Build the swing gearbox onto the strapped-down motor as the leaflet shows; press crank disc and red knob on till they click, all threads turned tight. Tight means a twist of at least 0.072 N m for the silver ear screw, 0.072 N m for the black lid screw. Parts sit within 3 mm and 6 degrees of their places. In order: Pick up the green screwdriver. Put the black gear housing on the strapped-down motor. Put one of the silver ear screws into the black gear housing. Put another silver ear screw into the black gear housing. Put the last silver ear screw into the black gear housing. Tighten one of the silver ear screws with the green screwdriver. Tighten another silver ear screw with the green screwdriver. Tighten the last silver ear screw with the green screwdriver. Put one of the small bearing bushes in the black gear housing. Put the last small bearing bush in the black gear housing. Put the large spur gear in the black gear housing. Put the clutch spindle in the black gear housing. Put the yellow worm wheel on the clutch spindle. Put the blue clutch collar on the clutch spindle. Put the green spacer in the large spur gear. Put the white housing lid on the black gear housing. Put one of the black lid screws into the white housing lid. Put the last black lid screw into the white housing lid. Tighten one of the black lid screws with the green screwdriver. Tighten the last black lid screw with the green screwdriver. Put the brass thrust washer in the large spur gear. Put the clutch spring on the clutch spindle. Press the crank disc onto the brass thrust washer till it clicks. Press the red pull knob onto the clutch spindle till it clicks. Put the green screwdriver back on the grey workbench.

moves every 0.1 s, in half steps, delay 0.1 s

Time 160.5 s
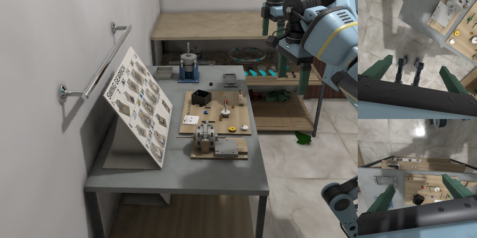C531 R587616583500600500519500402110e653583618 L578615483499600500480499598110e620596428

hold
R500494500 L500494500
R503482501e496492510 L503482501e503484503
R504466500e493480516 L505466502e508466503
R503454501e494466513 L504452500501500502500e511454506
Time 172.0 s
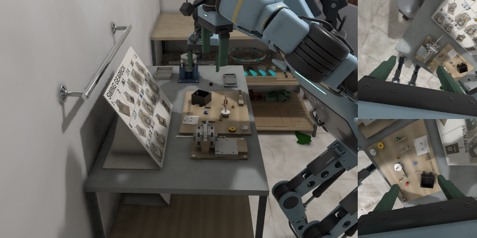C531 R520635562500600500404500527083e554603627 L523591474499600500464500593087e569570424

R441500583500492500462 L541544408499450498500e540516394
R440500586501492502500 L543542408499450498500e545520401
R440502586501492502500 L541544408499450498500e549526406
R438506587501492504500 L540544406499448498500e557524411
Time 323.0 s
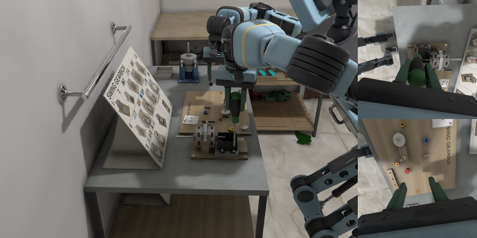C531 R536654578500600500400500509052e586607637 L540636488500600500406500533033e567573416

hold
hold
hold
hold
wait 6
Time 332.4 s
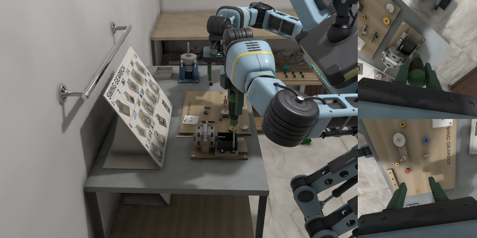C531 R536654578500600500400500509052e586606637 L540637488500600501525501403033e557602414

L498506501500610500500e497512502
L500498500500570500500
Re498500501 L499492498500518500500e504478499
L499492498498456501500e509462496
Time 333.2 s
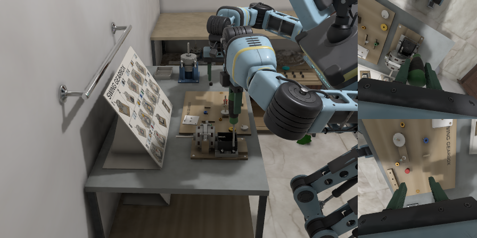C531 R536654578500600500400500509052e586607637 L540636487500600500529500404033e558597414

L503500500500386500500
L501500502500384500500e508478497
L500500500498384501500
L500498500498384501500e509476496
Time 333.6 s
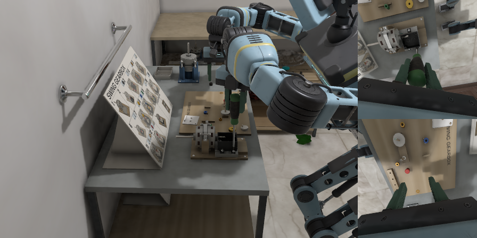C531 R536654578500600500400500509052e586607637 L540636487500600500586500450033e559593413

L502498499500384500500
L502498499500388500500
L503500500500392500500
L501500502498392501500
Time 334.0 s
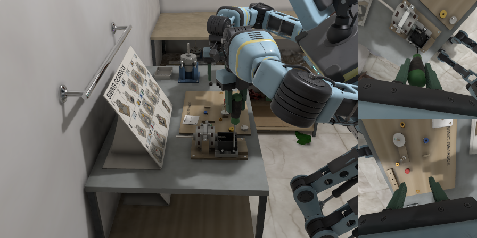C531 R536654578500600500400500509052e586607637 L540636487500600500591500541033e560589413

L500500503498388501500
L498500501500384500500e510476500
L500498500500384500500
L500498500498384501500
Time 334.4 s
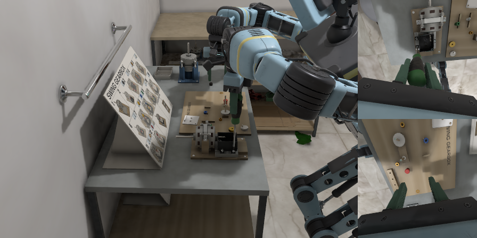C531 R536654578500600500400500509052e586607637 L540636488500600500530500595033e562585413

L501500502498384501500e511474505
L501500502500384500500
L500498500501386502500e513470505
L498500501498386501500
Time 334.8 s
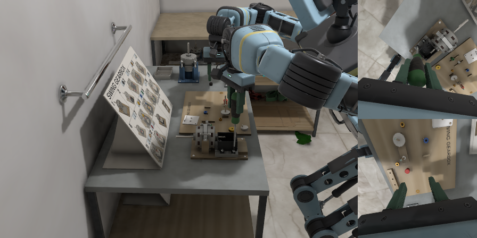C531 R536654578500600500400500509052e586607637 L540636488500600500447500585033e564580414

L498498501498386501500
L500500500500422500500e511480505
L500500500501468502500
L500500500
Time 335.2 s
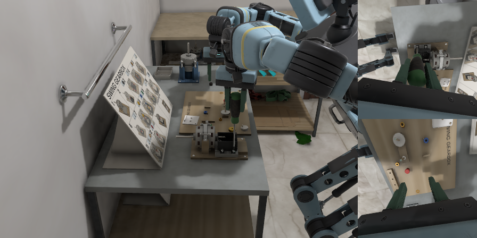C531 R536654578500600500400500509052e586607637 L540636488500600500407500536033e566575415

hold
hold
hold
hold
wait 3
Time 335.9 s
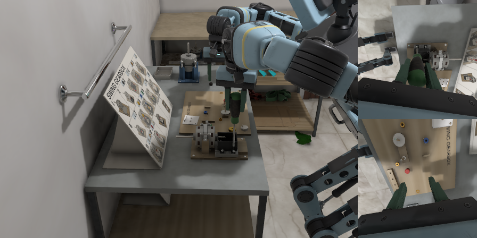C531 R536654578500600500400500509052e586607637 L540636488499600500406499533033e567574415

hold
hold
L500500500499500498500
L500504500
L502510499e492516496
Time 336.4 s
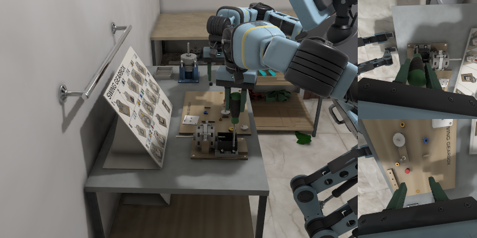C531 R536654578500600500400500509052e586607637 L540636488500600500406500533033e567574415

L502508499
hold
hold
hold
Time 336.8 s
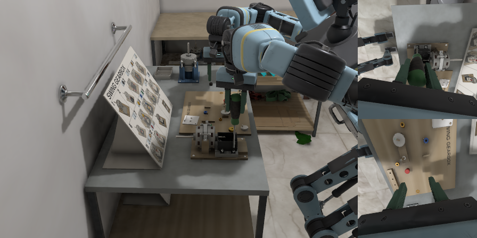C531 R536654578500600500400500509052e586607637 L540637488500600500406500533033e566576415

hold
L500502500499522498500e488524496
L500502500499550498500
L500502497500578497500
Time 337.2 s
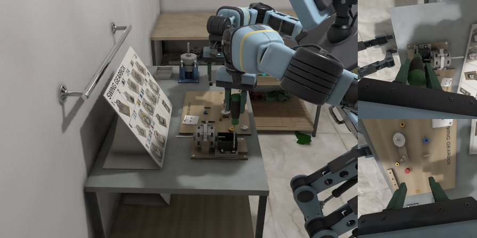C531 R536654578500600500400500509052e586607637 L540637488500600500408500539033e565578415

L500504497500600497500
L502504499502610499500
L502504499499614498500e490524497
L502504499499614498500
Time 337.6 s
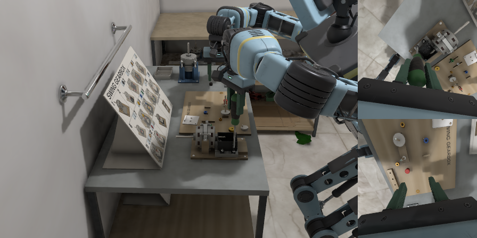C531 R536654578500600500400500509052e586607637 L540637488500600500462500593033e562585413

L500504497500614497500
L500504497500612497500e491522501
L500504497500610497500e497508500
L500504497499608498500
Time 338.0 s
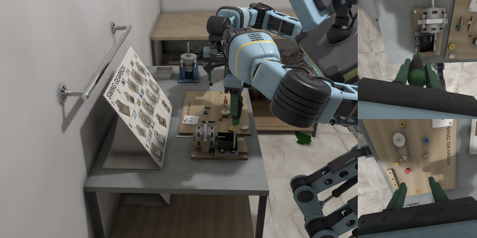C531 R536654578500600500400500509052e586607637 L540637488500600500543500590033e560590413

L500504497499608498500e494516499
L499504498499592498500
L499504498499570498500
L499504498499560498500
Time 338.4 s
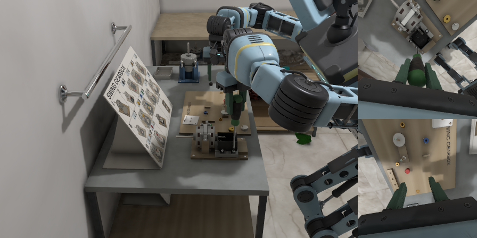C531 R536654578500600500400500509052e586607637 L540637488500600500592500539033e559592413

L500504497499558498500e497508502
L502504499500556500500
L502504499500556500500
L499504498499556498500
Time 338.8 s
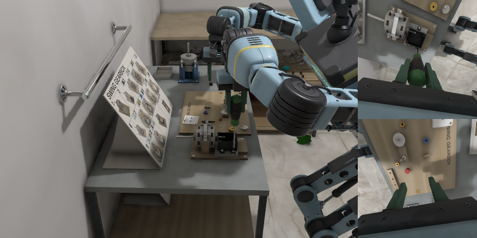C531 R536654578500600500400500509052e586607637 L540637488500600501600500498033e559594413

L499504498499556498500e497508502
L500504500499558498500
L500504500499556498500
L500504500499556498500
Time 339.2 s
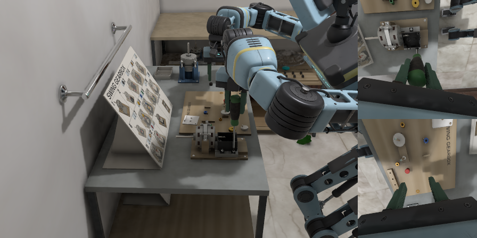C531 R536654578500600500400500509052e586607637 L540637488500600500591500458033e558597413

L499504498500556500500e498506501
L500500500500488500500
hold
hold
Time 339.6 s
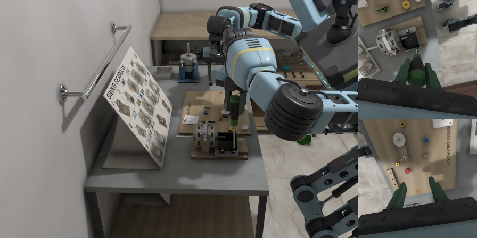C531 R536654578500600500400500509052e586607637 L540637488500600500586500448033e558598413

hold
hold
L500502500500520500500
L499504498500536500500
L499504498500526500500
